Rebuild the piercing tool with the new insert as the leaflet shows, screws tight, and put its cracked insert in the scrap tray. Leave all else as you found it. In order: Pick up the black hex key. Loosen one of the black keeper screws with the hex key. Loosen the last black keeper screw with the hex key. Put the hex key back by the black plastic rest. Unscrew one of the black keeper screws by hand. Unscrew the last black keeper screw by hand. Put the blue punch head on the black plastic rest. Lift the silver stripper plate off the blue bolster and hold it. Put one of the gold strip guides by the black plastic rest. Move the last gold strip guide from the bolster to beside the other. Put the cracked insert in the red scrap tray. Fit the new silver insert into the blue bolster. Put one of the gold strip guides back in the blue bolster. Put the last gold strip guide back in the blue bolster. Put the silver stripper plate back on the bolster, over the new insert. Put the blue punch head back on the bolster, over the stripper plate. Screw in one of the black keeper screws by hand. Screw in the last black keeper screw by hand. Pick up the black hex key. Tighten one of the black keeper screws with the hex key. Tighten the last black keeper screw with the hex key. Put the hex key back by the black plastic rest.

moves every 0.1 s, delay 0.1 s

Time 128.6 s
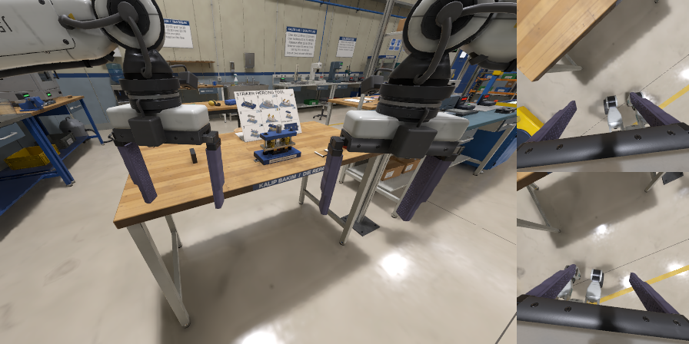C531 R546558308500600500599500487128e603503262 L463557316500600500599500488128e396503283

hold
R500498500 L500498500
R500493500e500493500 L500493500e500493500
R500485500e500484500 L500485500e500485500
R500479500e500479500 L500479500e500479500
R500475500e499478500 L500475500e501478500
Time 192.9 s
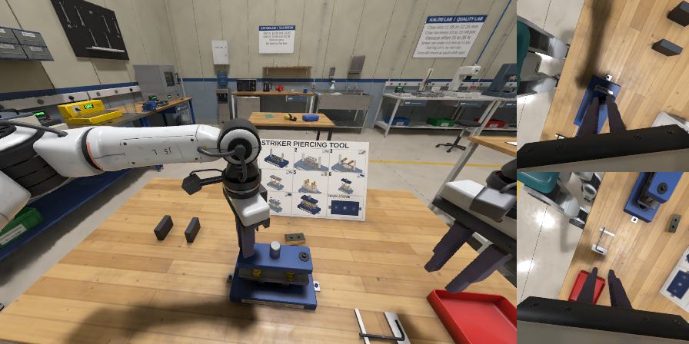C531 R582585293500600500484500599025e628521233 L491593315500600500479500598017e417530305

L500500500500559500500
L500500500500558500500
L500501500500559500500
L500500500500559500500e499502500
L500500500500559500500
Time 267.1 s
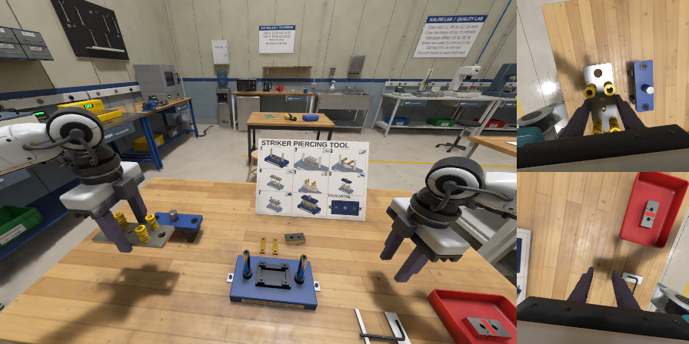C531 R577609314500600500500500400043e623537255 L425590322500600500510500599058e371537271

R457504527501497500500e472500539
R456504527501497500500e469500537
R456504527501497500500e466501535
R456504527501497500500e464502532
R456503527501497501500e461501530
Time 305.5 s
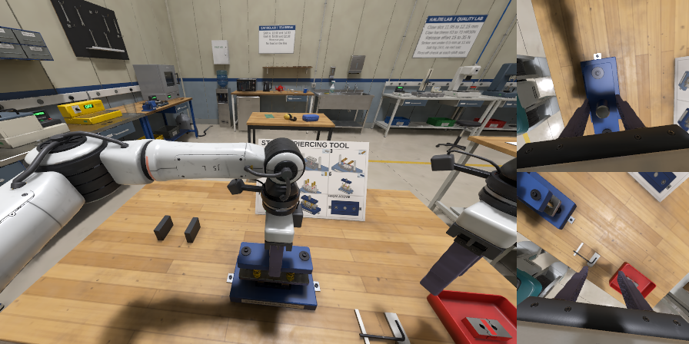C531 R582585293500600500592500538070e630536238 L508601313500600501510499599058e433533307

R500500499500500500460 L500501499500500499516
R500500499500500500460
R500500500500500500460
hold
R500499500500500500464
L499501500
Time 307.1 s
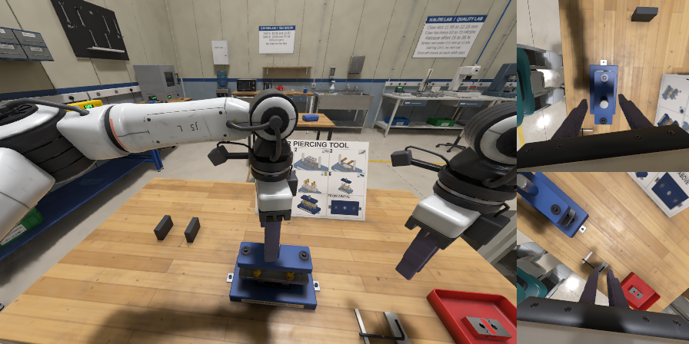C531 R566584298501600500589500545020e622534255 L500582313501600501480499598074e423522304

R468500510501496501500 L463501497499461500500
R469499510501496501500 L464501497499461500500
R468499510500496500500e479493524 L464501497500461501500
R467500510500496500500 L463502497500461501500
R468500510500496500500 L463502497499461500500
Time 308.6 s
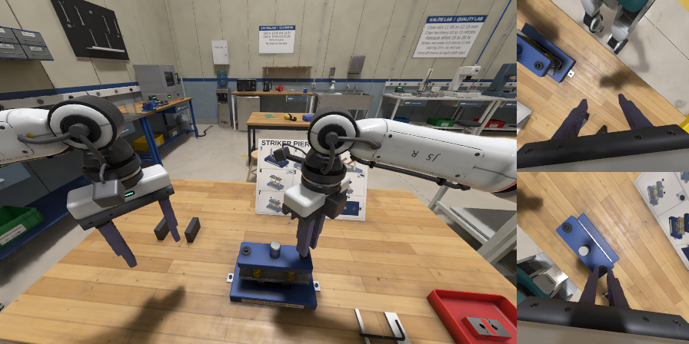C531 R525588311501600500580500559020e593532283 L440584309501600501435501424074e373527272

R500502500 L476501499500475501500
L485501499500484501500
L494500499500493500500
R500500500500499500500
hold
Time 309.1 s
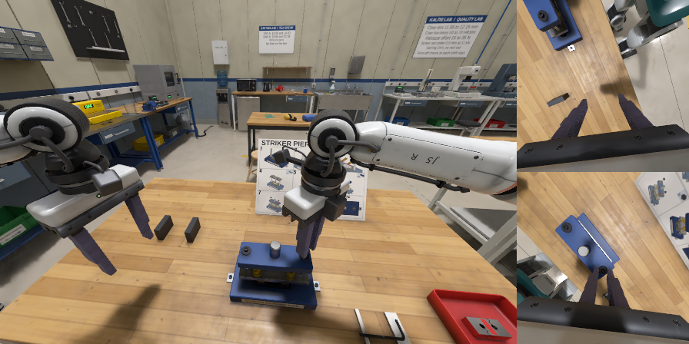C531 R525589311500600500580500560020e593532283 L431585309500600500464501407074e369529267

hold
R500501500500495500497
R500501500500490500500
R501501500500486500500
R501501500501483501500
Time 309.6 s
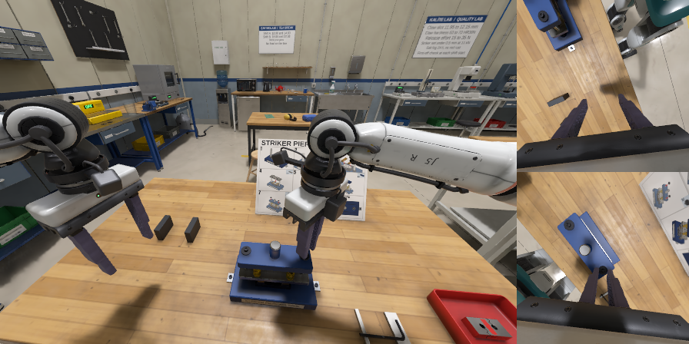C531 R525589311500600500573500568020e593533283 L431584309500600500464500407074e369529267

R500502500501483501500e501499499
R500502499500484500500
R500505499500489500500
R501508500500494500500
R501506500
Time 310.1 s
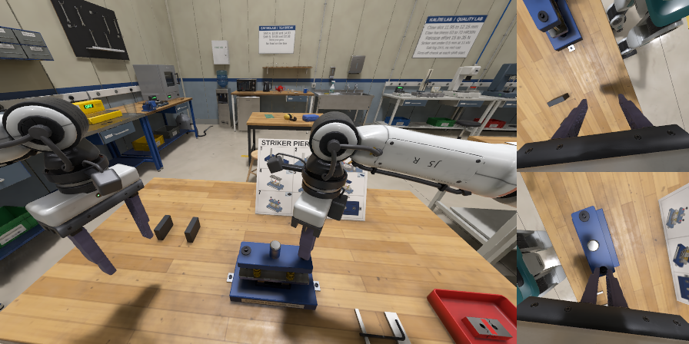C531 R525591311500600500553500585017e594533282 L431584309500600500464500407074e369529267

R500503500500499500500
hold
R500500500
R500500500500500500483
hold
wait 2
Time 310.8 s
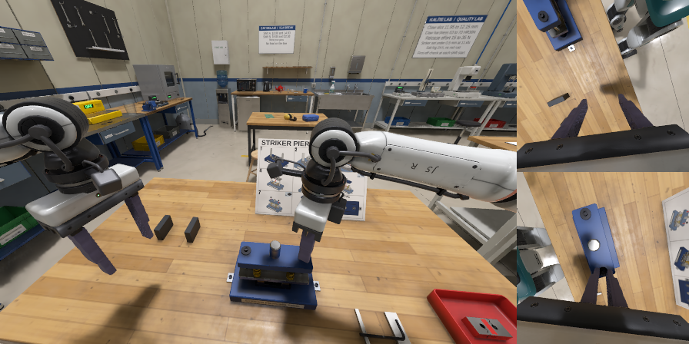C531 R525592311500600500551500586017e594534282 L431584309500600500464500407074e369529267

hold
hold
hold
R499500501
R498500502500500500500
R498501501
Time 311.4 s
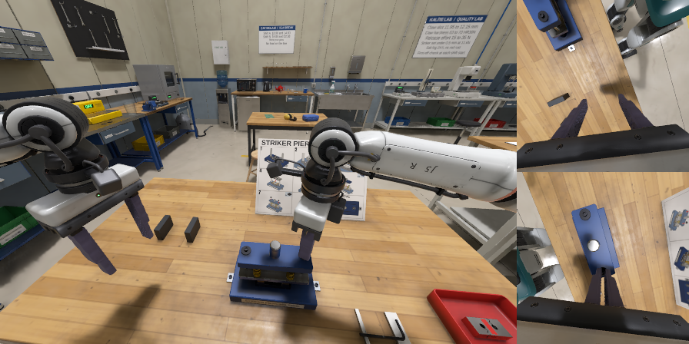C531 R525592312500600500552500585008e594534283 L431584309500600500464500407074e369529267

R500503501
hold
hold
R500500500500500500500
hold
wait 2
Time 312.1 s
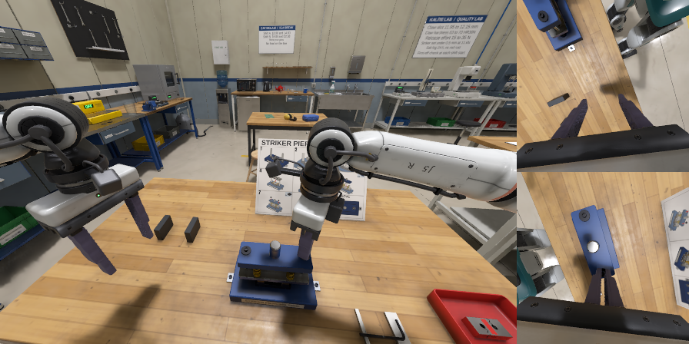C531 R525592312500600500553500585008e594534283 L431584309500600500464500407074e369529267

R500500500500500500512
hold
hold
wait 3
R500498500500499500500
R500493500
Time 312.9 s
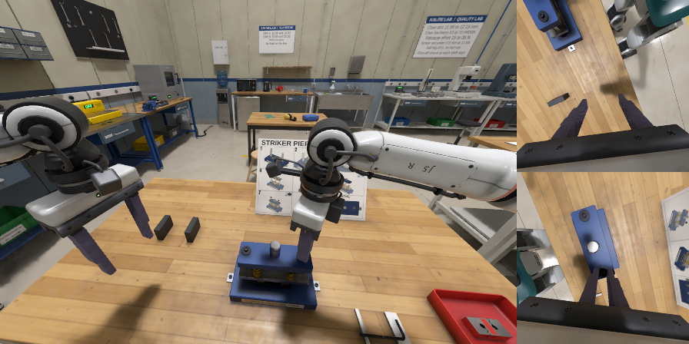C531 R525592312500600500552500585020e594534283 L431584309500600500464500407074e369529267

R500490500
R500492500
R500495500
hold
R500499500
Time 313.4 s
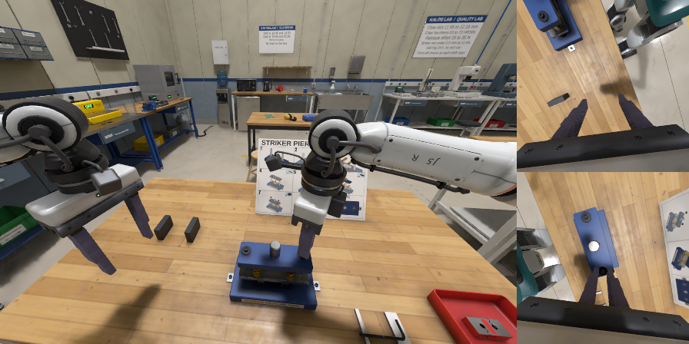C531 R525589312500600500552500586020e594532283 L431584309500600500464500407074e369529267

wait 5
R500501501
hold
hold
hold
R501506499500500499497
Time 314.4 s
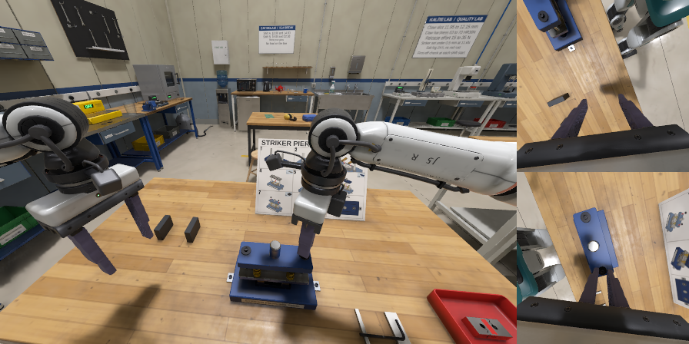C531 R525589312500600500552500586020e593532283 L431584309500600500464500407074e369529267

R502511499
R502509499
hold
hold
hold
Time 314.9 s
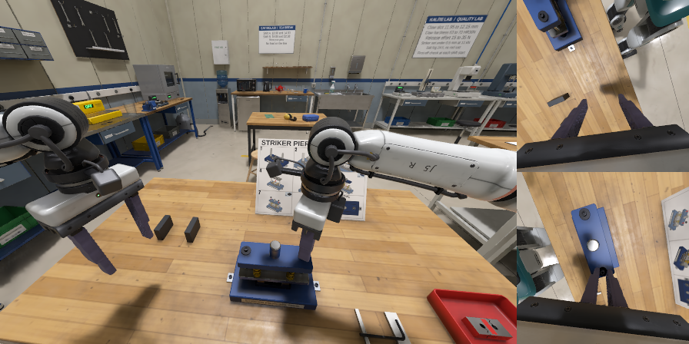C531 R525592311500600500552499586017e594534283 L431584309500600500464500407074e369529267

R500500500
hold
hold
R500500500500500500483
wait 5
R499500500
R498500500
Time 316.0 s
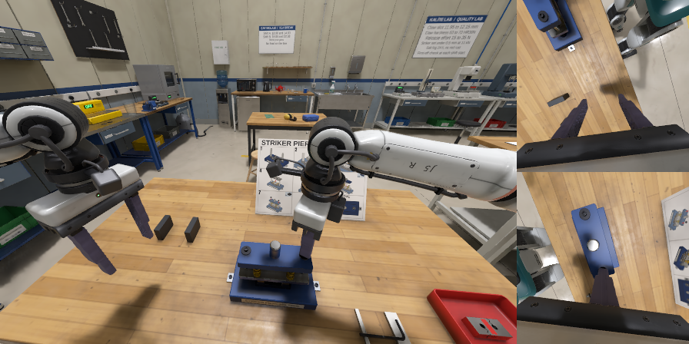C531 R525592311500600500552499586000e594534283 L431584309500600500464500407074e369529267

R497501501
R498503501
hold
R500504500
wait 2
R500500500
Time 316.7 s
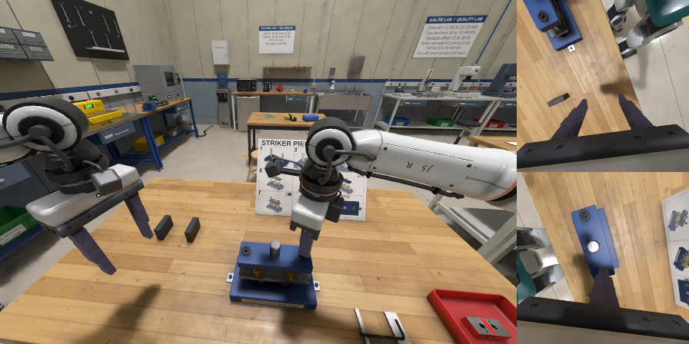C531 R525592312500600501552499586000e593534283 L431584309500600500464501407074e369529267

hold
hold
hold
R500500500500500500520
hold
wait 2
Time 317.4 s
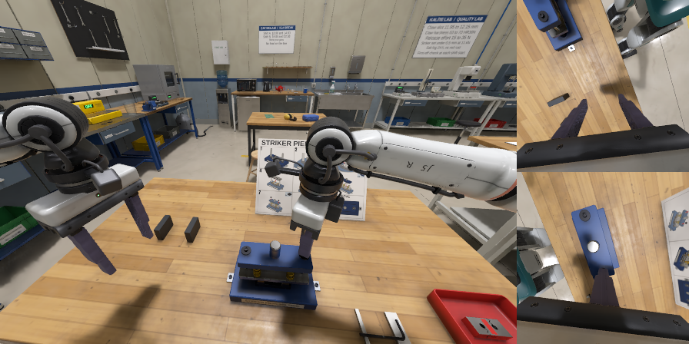C531 R525592312500600500552500586020e593534283 L431584309500600500464500407074e369529267

hold
R500497500
R499492500
R499491500
R500493500
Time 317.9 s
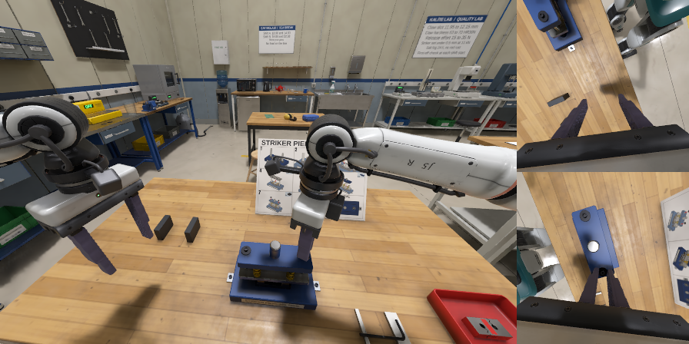C531 R524589312500600500552499586020e593533283 L431584309500600500464500407074e369529267

R500496500
hold
hold
R501507500500500500497
R502512499
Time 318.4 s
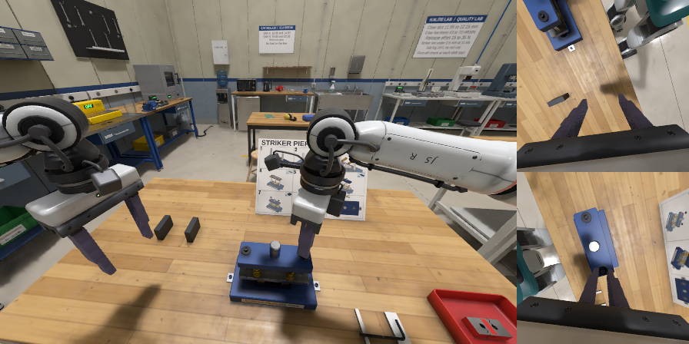C531 R524589312500600500552499586020e593533283 L431584309500600500464500407074e369529267

R502510499499500501500
hold
hold
hold
hold
hold
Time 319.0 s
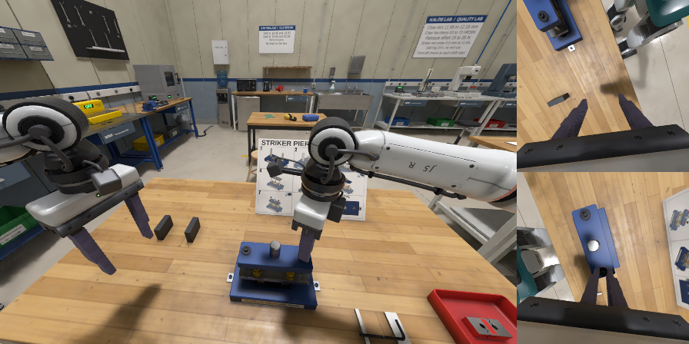C531 R525592311500600500552501586017e594534283 L431584309500600500464500407074e369529267

R500500500500500500483
hold
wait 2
R499500500
R499500501
R498501501
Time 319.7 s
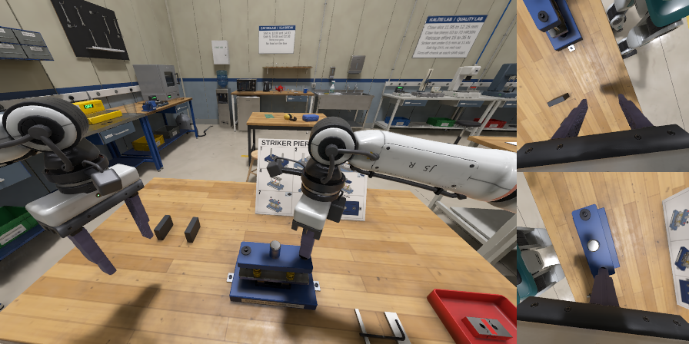C531 R525592311500600499552501586000e594534283 L431584309500600500464500407074e369529267

R499503501
hold
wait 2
R499503500500500500520
R499502500
R499501500
